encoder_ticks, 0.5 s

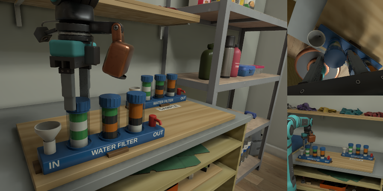R joints -2 -13 113 0 80 142, 521 17 150, 0 0 -100, 65 -76 0, 60. Camera 144 185 267, 70 -67 -25, -68 -73 5
2023,1901,3337,2046,2955,3661,60

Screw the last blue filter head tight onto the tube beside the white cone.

2021,1901,3336,2045,2955,2848,60
